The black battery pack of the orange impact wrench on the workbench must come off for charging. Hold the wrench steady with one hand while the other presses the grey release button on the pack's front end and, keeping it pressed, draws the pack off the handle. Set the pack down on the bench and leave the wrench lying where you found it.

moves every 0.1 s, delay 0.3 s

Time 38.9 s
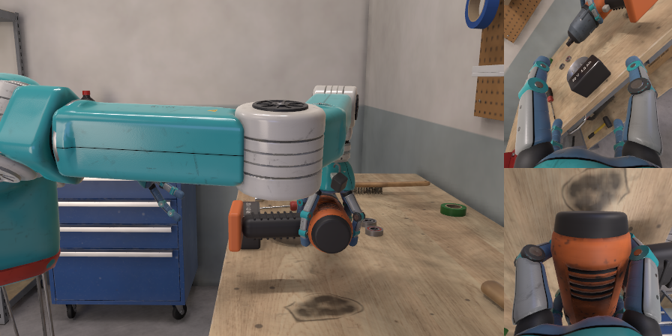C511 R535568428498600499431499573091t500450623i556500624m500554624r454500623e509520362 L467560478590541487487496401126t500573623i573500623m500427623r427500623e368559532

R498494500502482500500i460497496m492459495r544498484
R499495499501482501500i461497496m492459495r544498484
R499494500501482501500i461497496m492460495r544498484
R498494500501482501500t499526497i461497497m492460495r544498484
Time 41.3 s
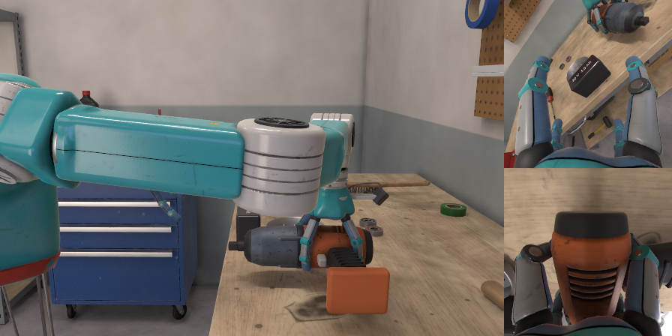C511 R535581430500600500428500430091t500450623i556500624m500554624r454500623e508525362 L467560478590541487487496401126t500573623i573500623m500427623r427500623e368559532

Rt499525497i466496499m489461496r544497484
Rt499526497i466496499m488461496r544497484
Rt499526497i466496499m488461496r544497484
Rt499526497i467496499m488461496r544497484
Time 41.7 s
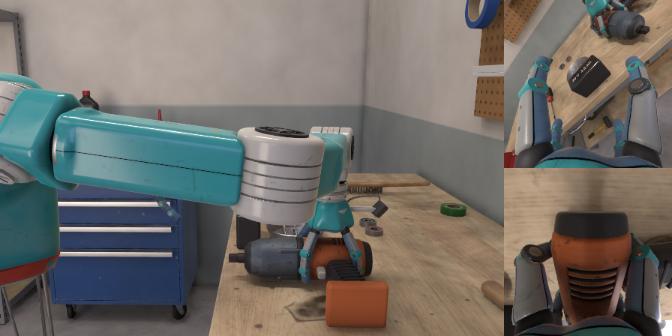C511 R535585429500600500428500431091t500450623i557500624m500554624r454500623e508527362 L467560478590541487487496401126t500573623i573500623m500427623r427500623e368559532

R499501500500499500500t499519499i475497501m494469499r534498491
Rt500507500i491499501m497490501r513499499
R499501499t500499500i500500501m500500501r500500501
Rt500499500i501500501m500501501r498500500
Rt500498500i502500501m500501501r498500500
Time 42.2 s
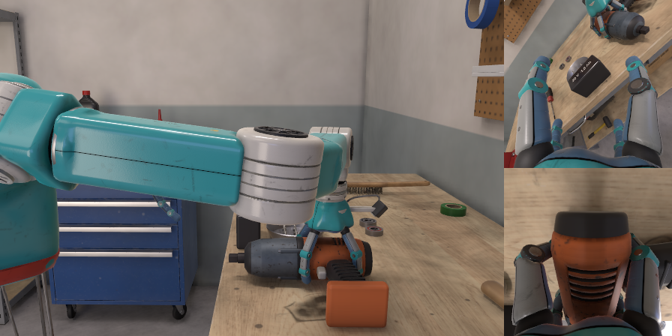C511 R535585430501600500428501430092t500450623i557500624m500555624r454500623e508527362 L467560478590541487487496401126t500573623i573500623m500427623r427500623e368559532

Rt500498501i502500501m500501501r498500500
Rt500486500i510500500m500511500r480500500
Rt500483500i511500499m500514499r475500499
Rt500486499i510500498m500514498r480500498
Rt500496499i505500498m500505499r495500499
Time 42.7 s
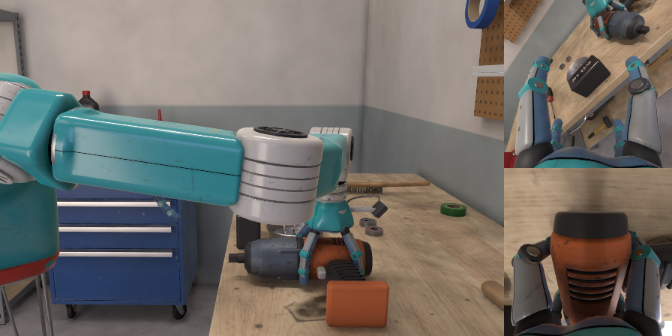C511 R535585429500600500428500430105t500444624i564500624m500561624r448500623e508527362 L467560478590541487487496401126t500573623i573500623m500427623r427500623e368559532

R499498500t500502500m500499500r503500500
R499491500i499500500m500496501
R499481499m500497500
R499469499i497500501
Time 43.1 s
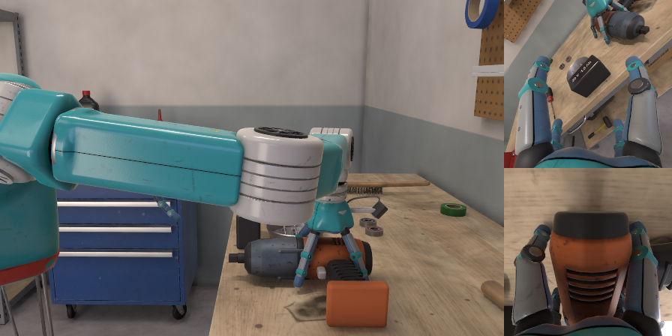C511 R535585429500600500429500430126t500429623i577500622m500576623r428500623e508527362 L467560478590541487487496401126t500573623i573500623m500427623r427500623e368559532

R499462499i497500501m500498500
R496459499i497500501m500498500
R491459500i496500501m500498500
R479462500i496500500
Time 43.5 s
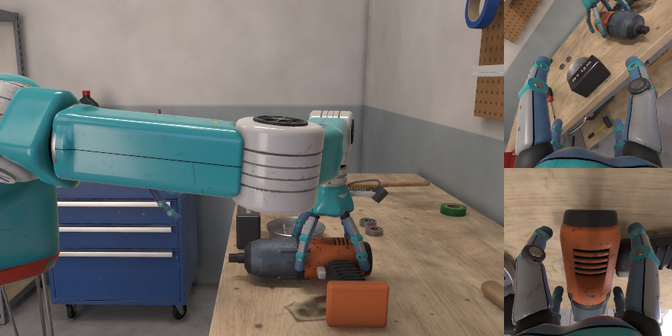C511 R535578430500600500428500430126t500431623i575500622m500572623r431500623e508524362 L467560478590541487487496401126t500573623i573500623m500427623r427500623e368559532

R469466499i497500500
R469473499
R475481499
R485490500
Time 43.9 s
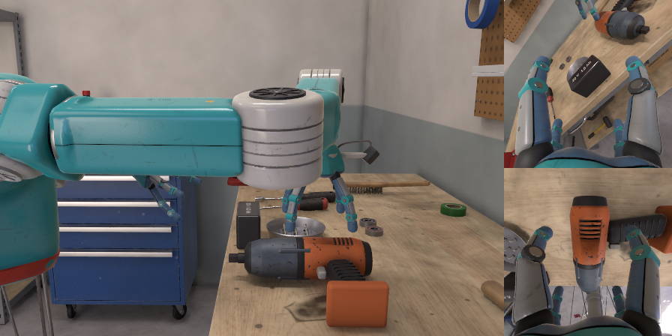C511 R528560430500600500428500430125t500431623i570500623m500569623r431500623e509517361 L467560478590541487487496401126t500573623i573500623m500427623r427500623e368559532

hold
hold
R500499499
hold
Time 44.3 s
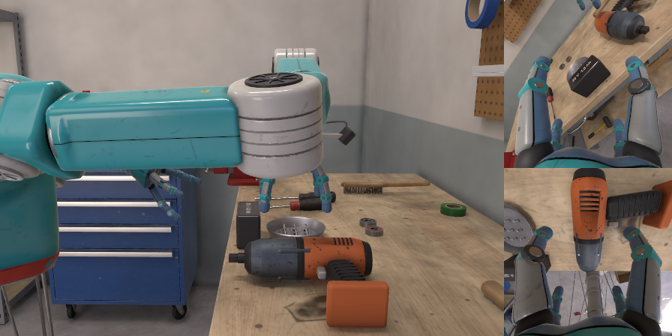C511 R520553430500600500428500430125t500431623i569500623m500569623r430500623e508514360 L467560478590541487487496401126t500573623i573500623m500427623r427500623e368559532

hold
R499498499
R497497500
R497497500
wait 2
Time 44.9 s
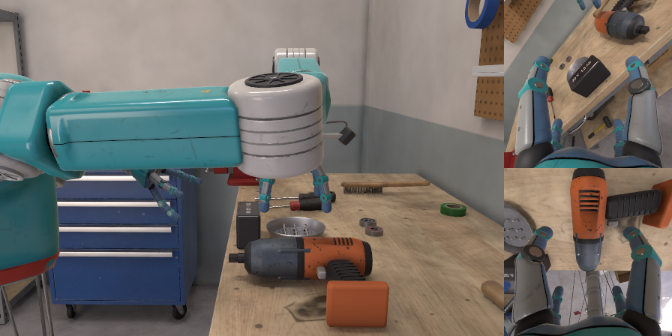C511 R520553430500600500428500430125t500431623i569500623m500569623r430500623e508514359 L467560478590541487487496401126t500573623i573500623m500427623r427500623e368559532

hold
hold
hold
hold
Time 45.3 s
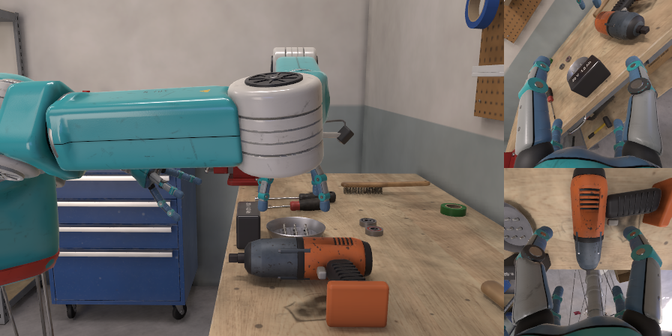C511 R519553430500600500428500430125t500431623i569500623m500569623r430500623e508513360 L467560478590541487487496401126t500573623i573500623m500427623r427500623e368559532

hold
hold
hold
hold
